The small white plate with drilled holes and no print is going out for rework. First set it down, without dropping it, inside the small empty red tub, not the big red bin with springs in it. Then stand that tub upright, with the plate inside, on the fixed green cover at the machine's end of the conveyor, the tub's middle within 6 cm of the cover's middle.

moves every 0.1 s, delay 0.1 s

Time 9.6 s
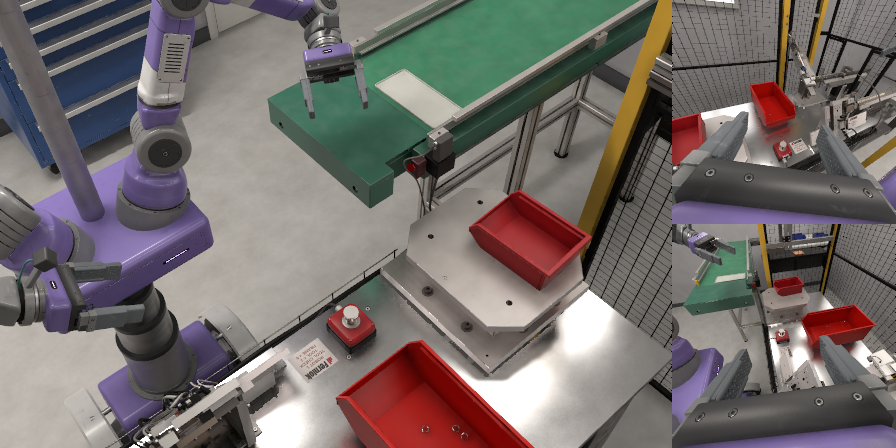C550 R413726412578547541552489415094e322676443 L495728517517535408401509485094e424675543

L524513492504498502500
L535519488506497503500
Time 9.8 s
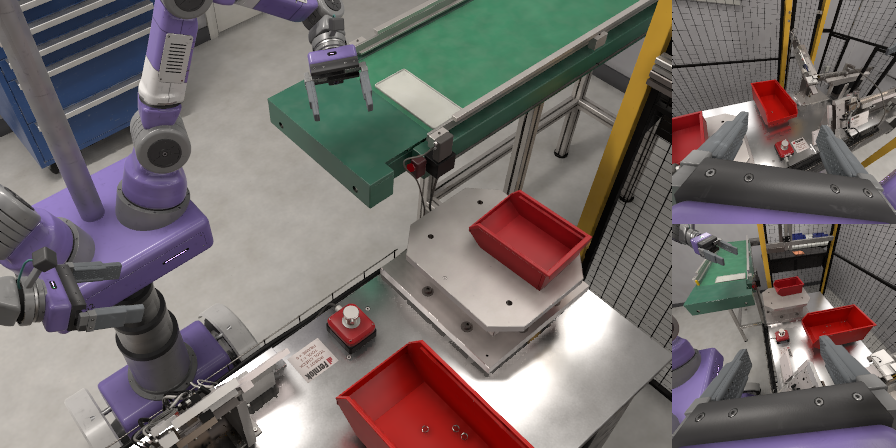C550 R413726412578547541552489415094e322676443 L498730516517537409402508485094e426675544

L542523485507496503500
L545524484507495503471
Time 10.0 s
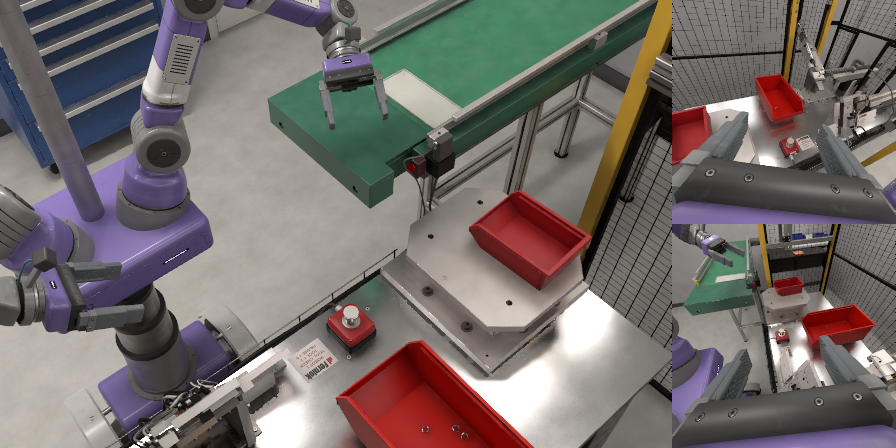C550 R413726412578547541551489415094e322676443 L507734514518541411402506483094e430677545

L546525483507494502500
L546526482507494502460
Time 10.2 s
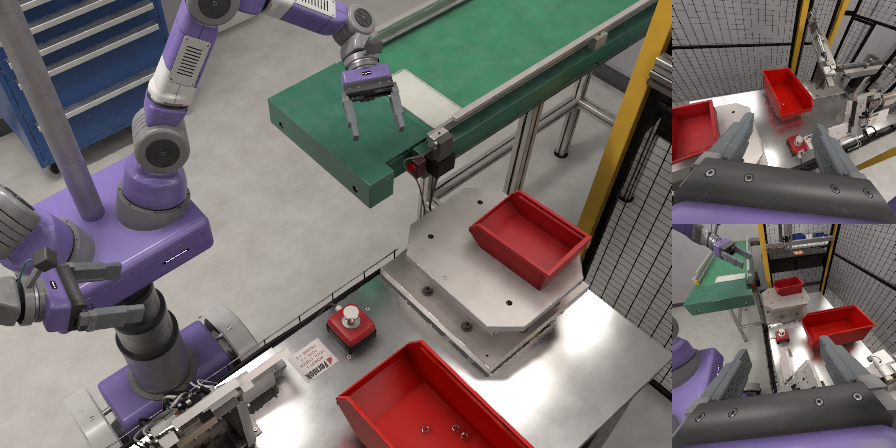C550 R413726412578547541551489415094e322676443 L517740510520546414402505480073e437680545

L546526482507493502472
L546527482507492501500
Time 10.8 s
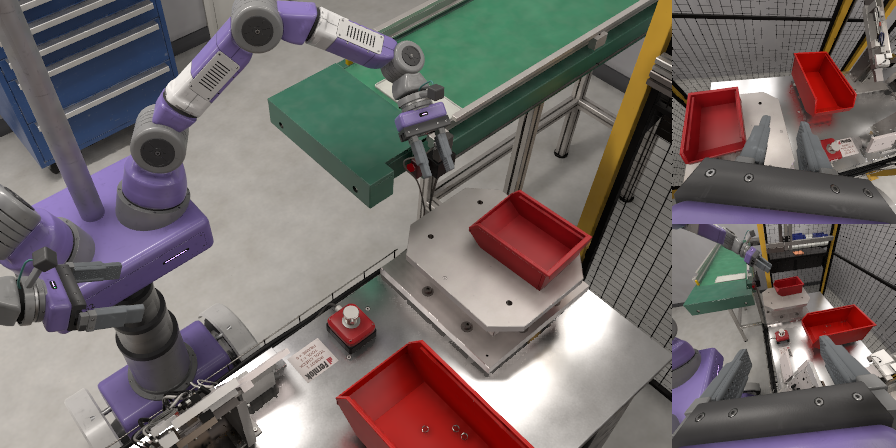C550 R413726412578547541551489415094e322676443 L546757499530559425406505466038e457694542

L542530480507490499500
L542532481507490499500
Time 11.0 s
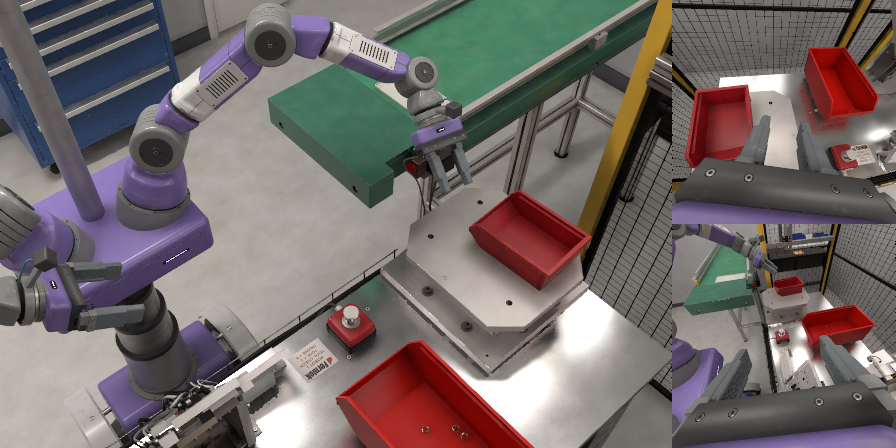C550 R413726412578547541551489415094e322676443 L555764495535563431408507461038e463699538

L541534481507490499500
L540536483507489498500
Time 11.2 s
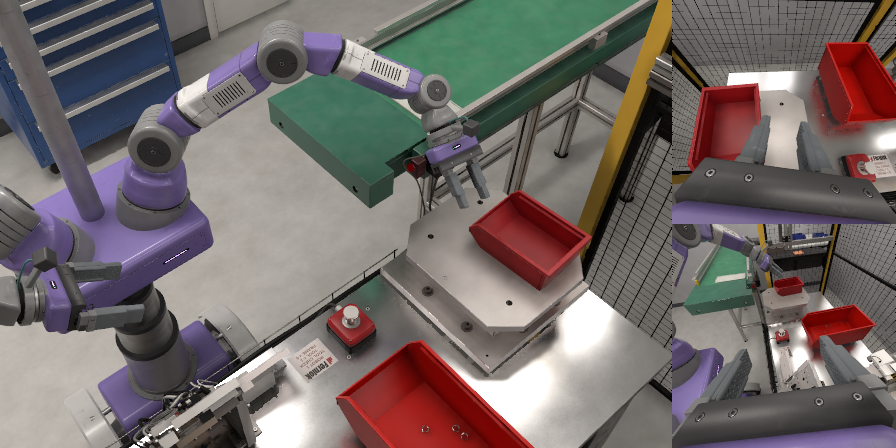C550 R413726412578547541551489415094e322676443 L564771491540566437411510455038e469706534

L538535483506488497500
L535534484506488496500
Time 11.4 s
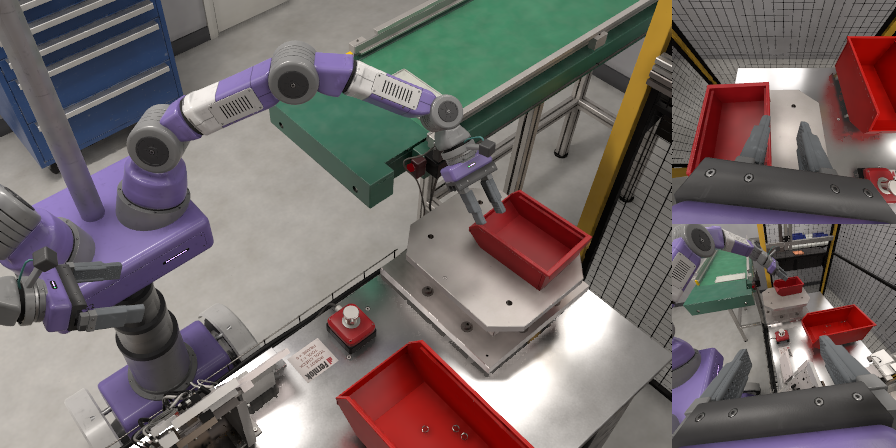C550 R413726412578547541551489415094e322676443 L573778487545569443415513448038e474713528

L528529487505490496500
L519521490504493496500
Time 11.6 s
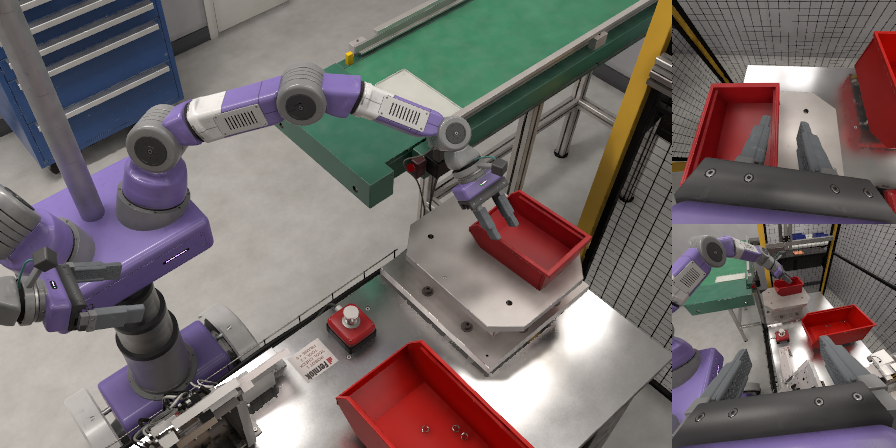C550 R413726412578547541551489415094e322676443 L580786484551570450420517442038e478721522

L511511494
L504504498501498499500
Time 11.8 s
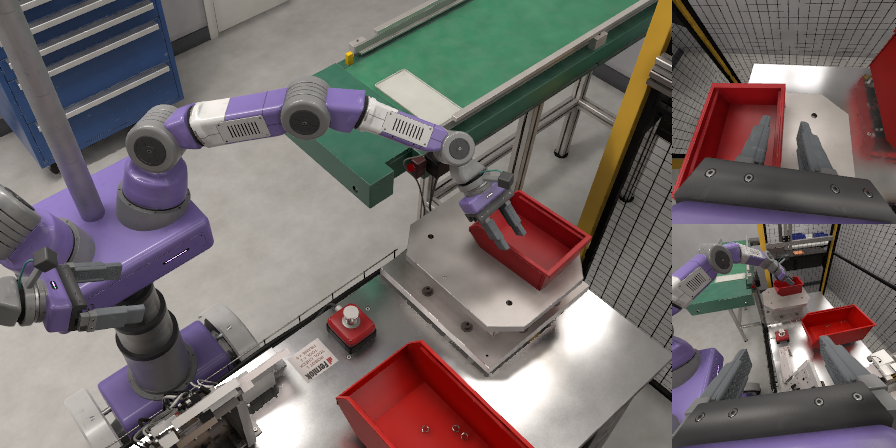C550 R413726412578547541551489415094e322676443 L583789482555570454423520440038e479727518

hold
hold
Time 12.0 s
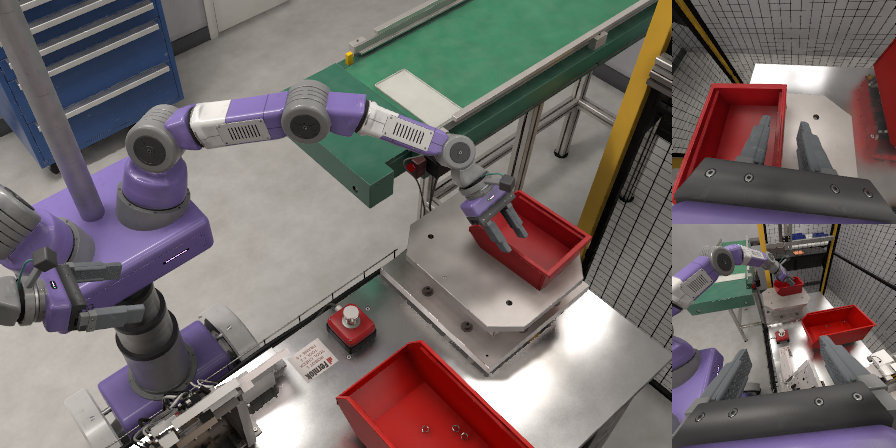C550 R413726412578547541551489415094e322676443 L584790482555570455424521439038e480729517

L500500500
hold
L502505500501501499500
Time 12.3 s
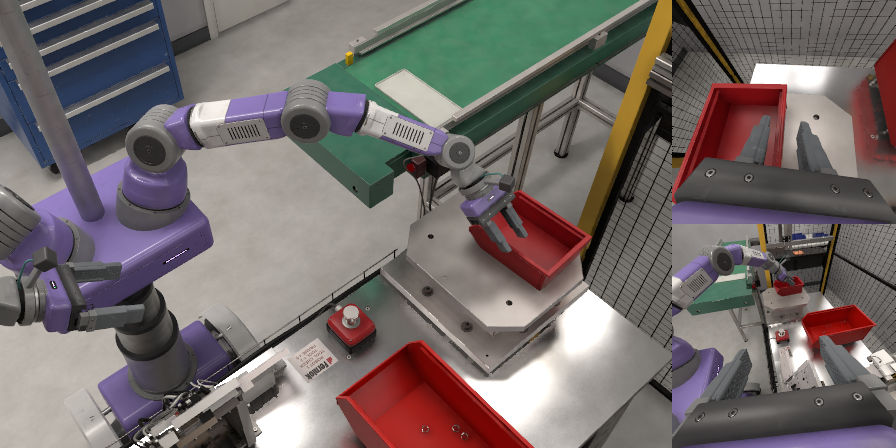C550 R413726412578547541552489415094e322676443 L584790482555570455424521439038e480728517

L505513501502501498497
L508521501503501496500
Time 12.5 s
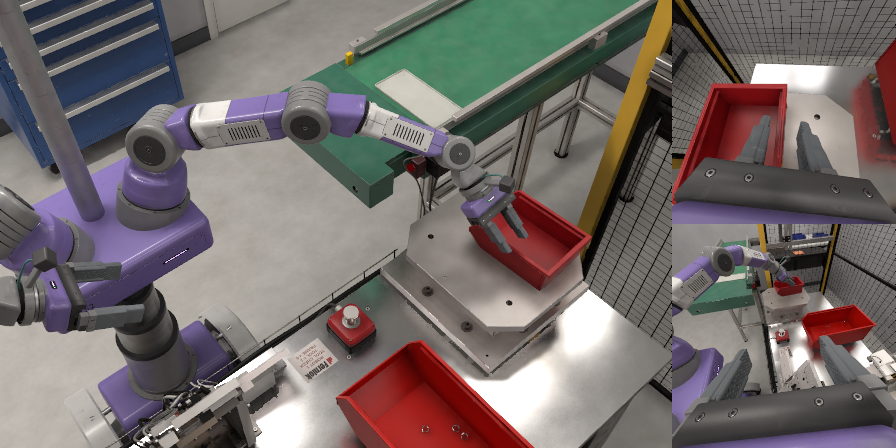C550 R413726412578547541552489415094e322676443 L584791482556570455423522440038e480729517

L509525500504500495500
L507523499504500495500
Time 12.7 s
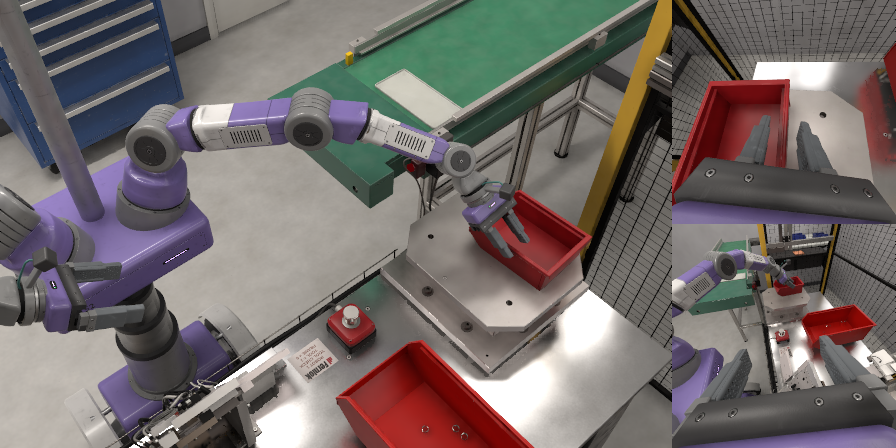C550 R413726412578547541552489415094e322676443 L586796482558569456424526441036e481733517

L504516499
L502508500501500498500
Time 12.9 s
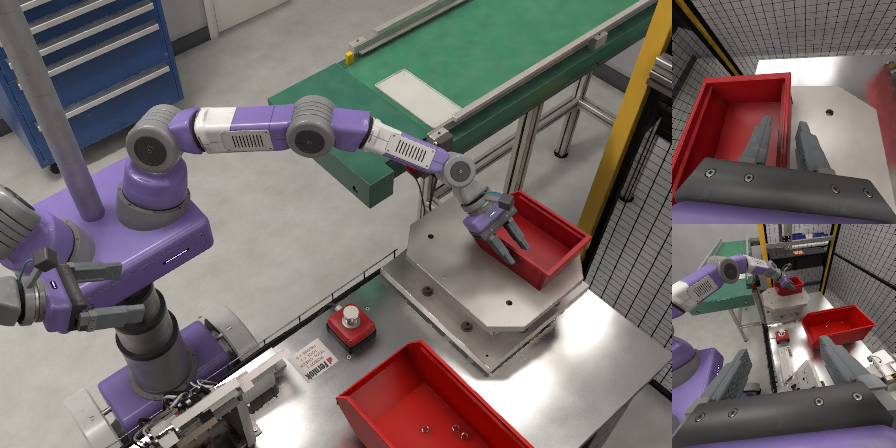C550 R413726412578547541552489415094e322676443 L588801482560568458425530442035e482737516

hold
hold
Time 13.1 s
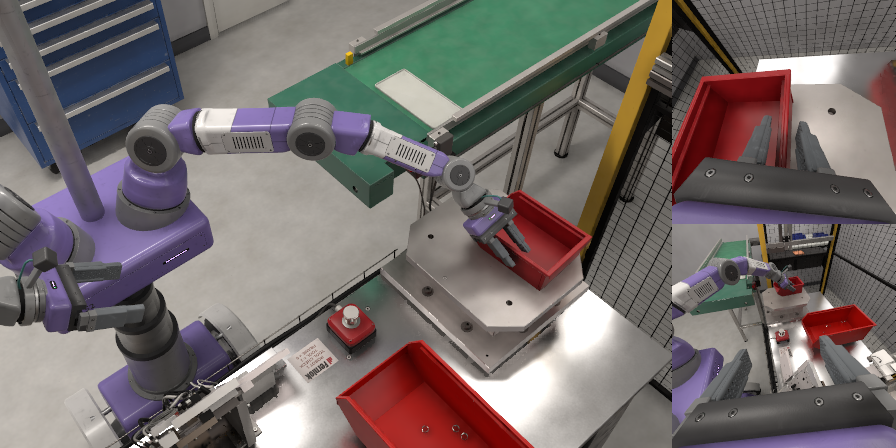C550 R413726412578547541552489415094e322676443 L588802482560568459425531442035e482739516

L500500500500500500465
hold
hold
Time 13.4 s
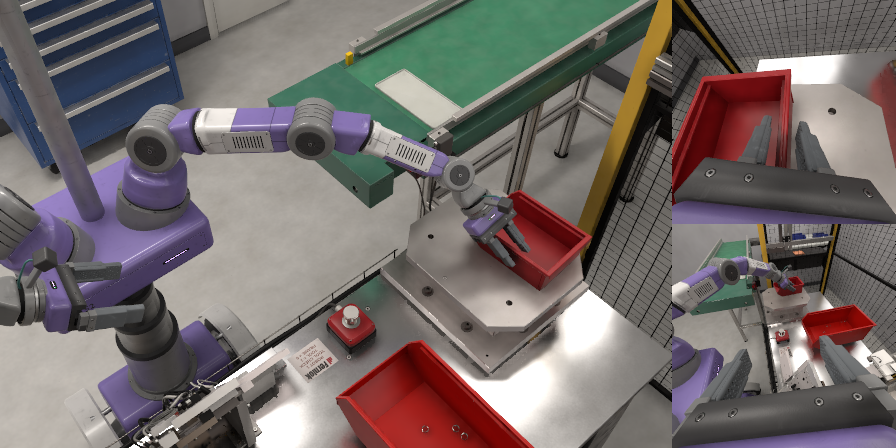C550 R413726412578547541552489415094e322676443 L588802482561568459425531442035e482739516

hold
hold
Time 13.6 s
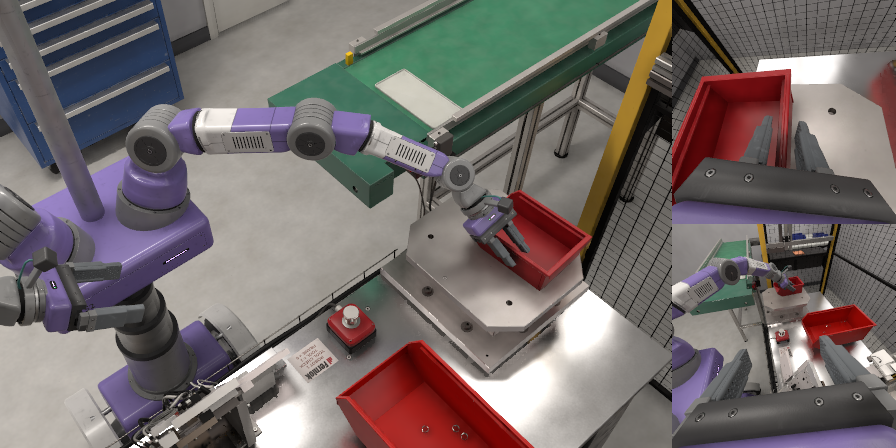C550 R413726412578547541552489415094e322676443 L588802482561568459425531442026e482739516

hold
hold
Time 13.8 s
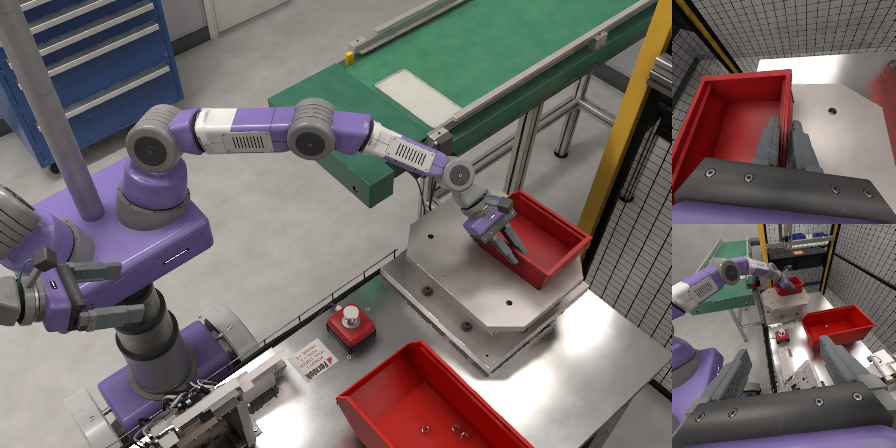C550 R413726412578547541552489415094e322676443 L588802482561568459425531442018e482739516

hold
L496495499
L489490498500499500500
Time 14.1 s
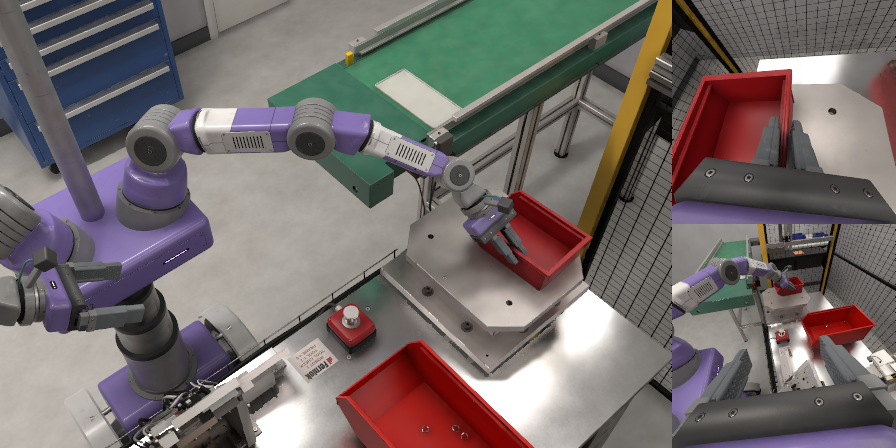C550 R413726412578547541552489415094e322676443 L588802482561568459425531441018e482739516

L479488497500498500500
L469491495500497500500
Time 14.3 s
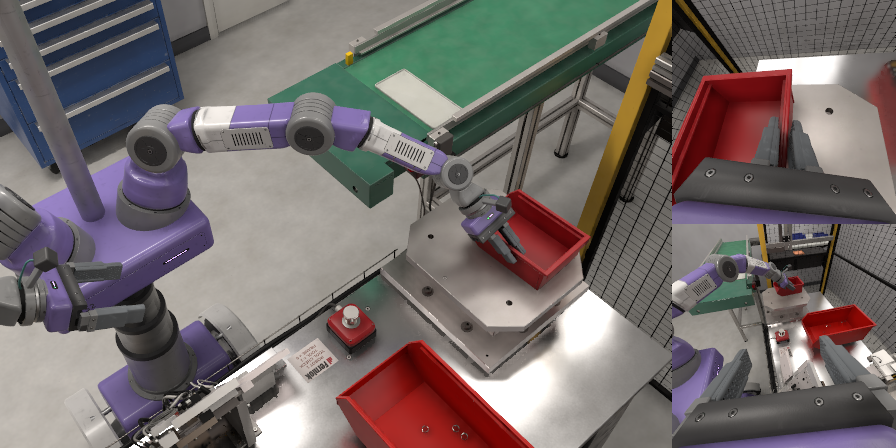C550 R413726412578547541552489415094e322676443 L586801482561568459425531441018e481734516

L462495493500496500500
L459498493500496500500
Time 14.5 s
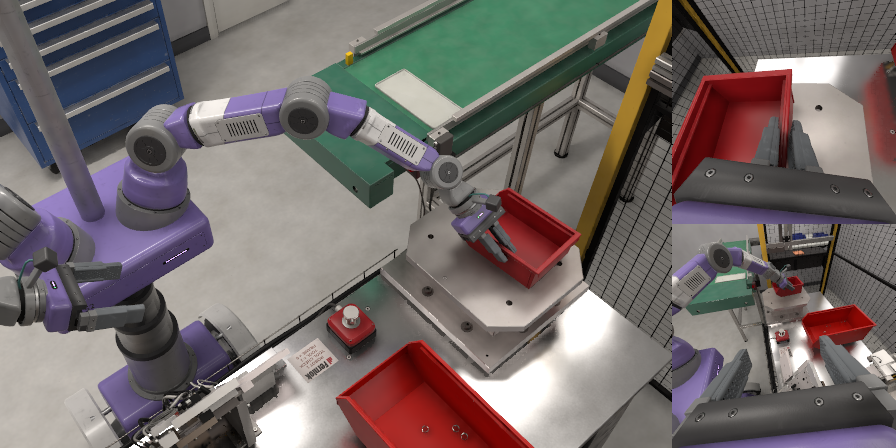C550 R413726412578547541552489415094e322676443 L580799481562568460427531439018e478724518

L463500494501498501500
L471500496501498501500
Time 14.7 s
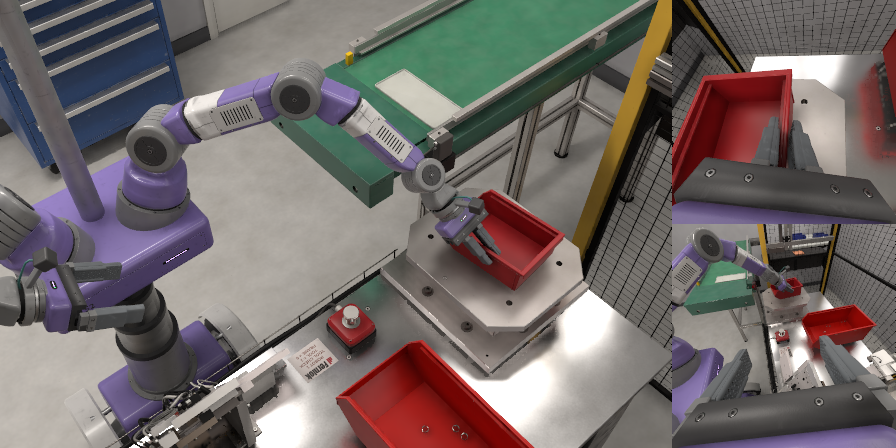C550 R413726412578547541552489415094e322676443 L571798479563568462429531437018e476716523

L480503496
L486505497
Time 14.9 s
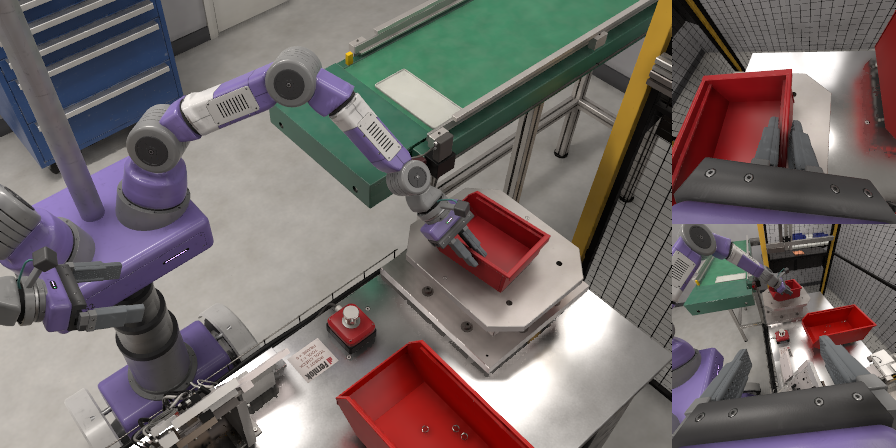C550 R413726412578547541552489415094e322676443 L564798478563568464430531436018e474713525

L490507498500500500500
L493507500
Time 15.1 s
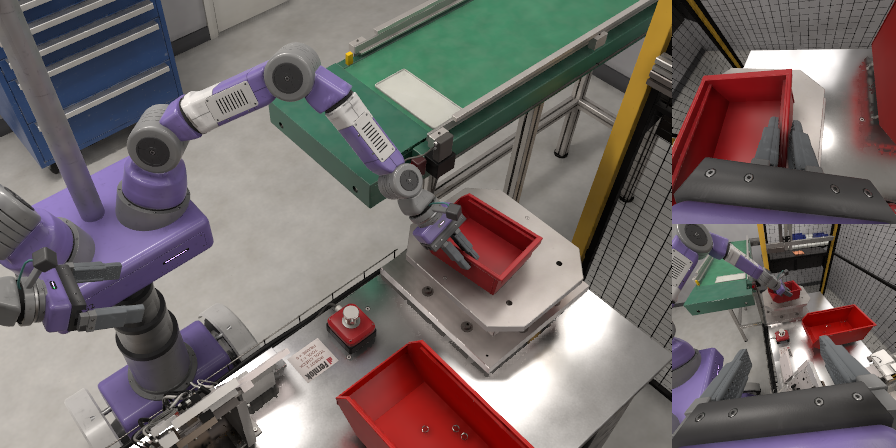C550 R413726412578547541552489415094e322676443 L561799477563569464430531436018e473712528

L496507500
L499506500500500500518
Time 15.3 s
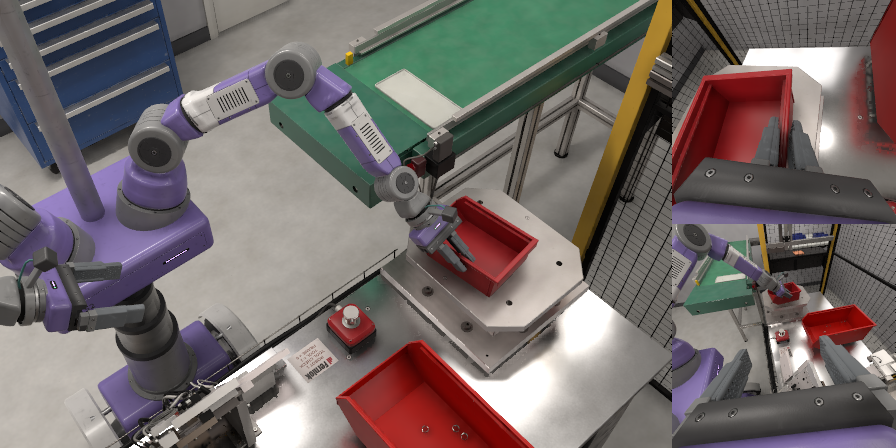C550 R413726412578547541552489415094e322676443 L559801477564568464430531435018e474713530

hold
L500501500
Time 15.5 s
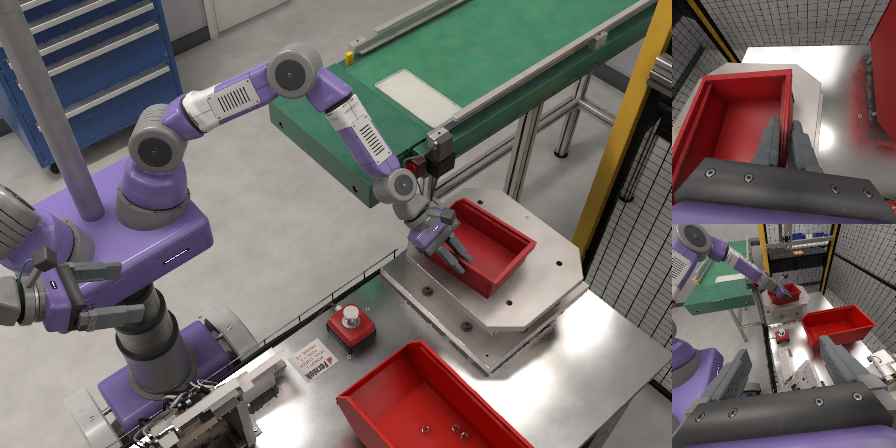C550 R413726412578547541552489415094e322676443 L559802476563568464430531435018e474714531

hold
hold
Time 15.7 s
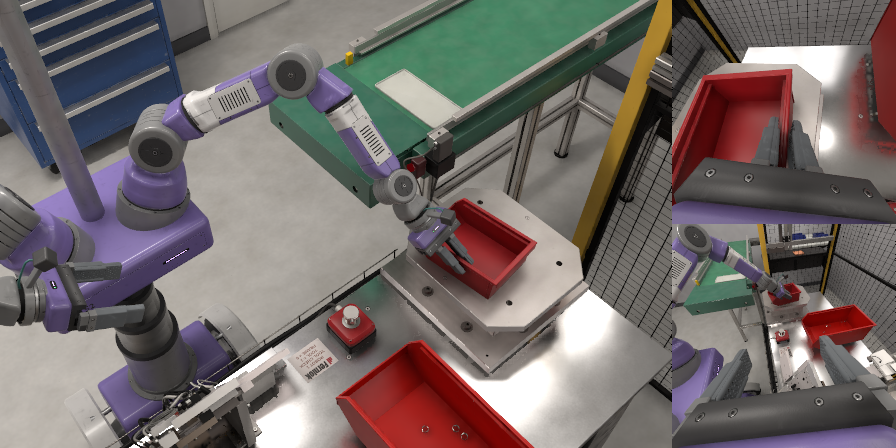C550 R413726412578547541552489415094e322676443 L559802476564568464430531435018e474715531

hold
hold
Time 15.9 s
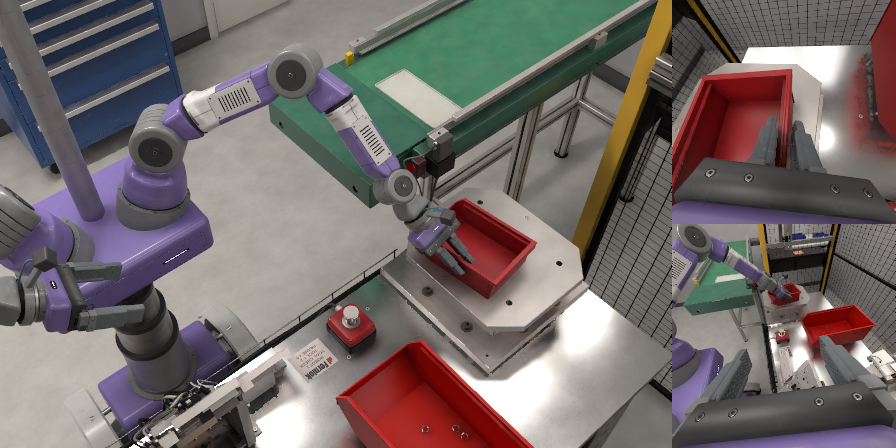C550 R413726412578547541552489415094e322676443 L559802476564568464430531435030e475715531

hold
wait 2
L498492500
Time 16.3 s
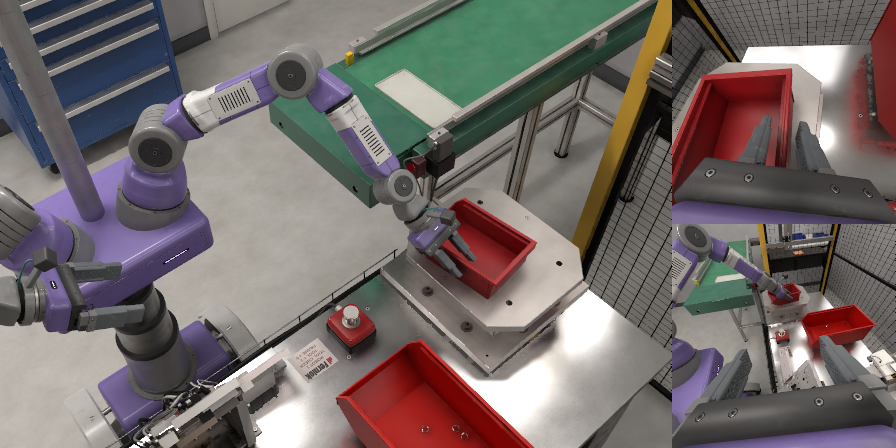C550 R413726412578547541552489415094e322676443 L559802476564568464430531435036e474715531

L495482499
L491469498
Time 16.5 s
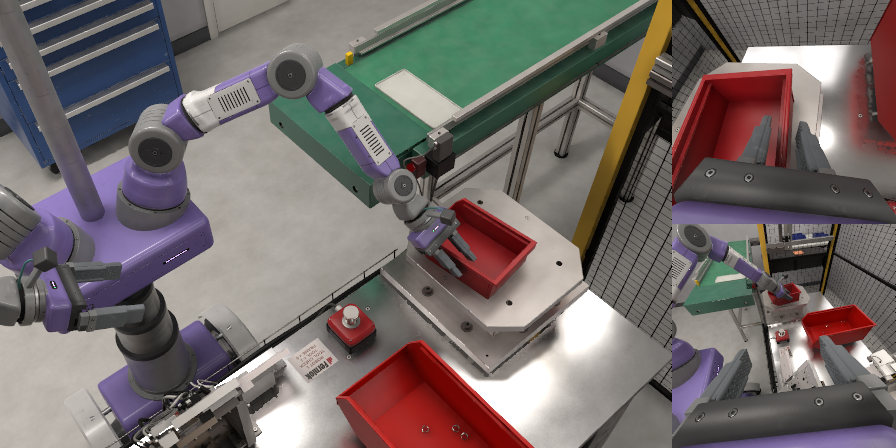C550 R413726412578547541552489415094e322676443 L559801477564568464430531435036e474713530

L487464497501501500500
L478476490504506498500
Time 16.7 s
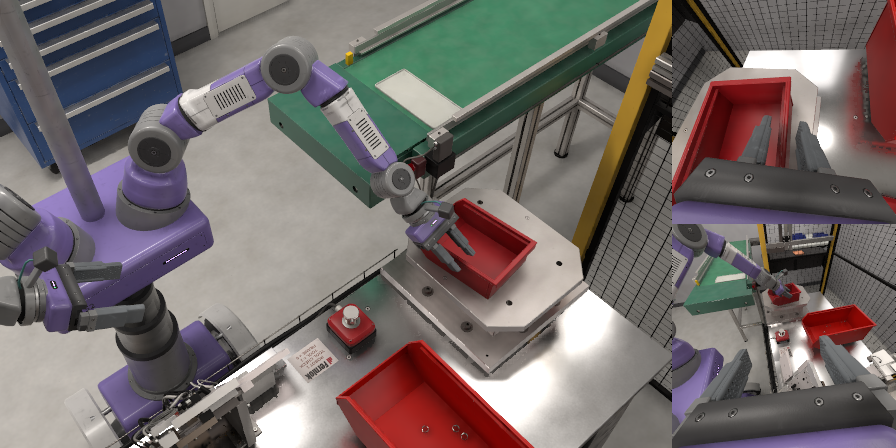C550 R413726412578547541552489415094e322676443 L557795476564568464430531435036e471708529

L469495483508512497500
L465506481509514496500
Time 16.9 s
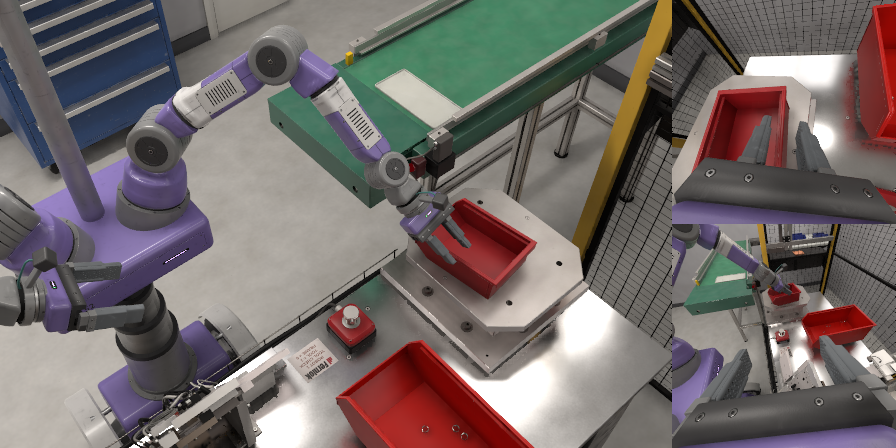C550 R413726412578547541552489415094e322676443 L553789474563568463428533439036e467702528

L463507480509515495500
L463508481509515493500
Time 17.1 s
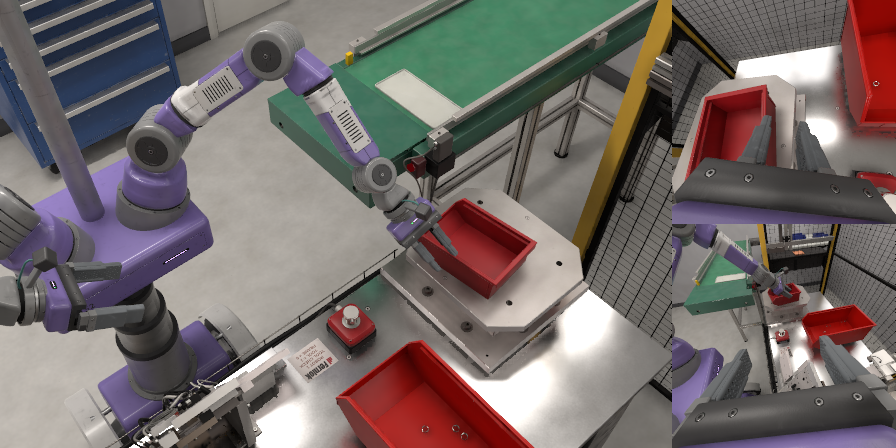C550 R413726412578547541552489415094e322676443 L545790470561569462423539449036e466700528

L463508481508515493540
L462510482507516493540
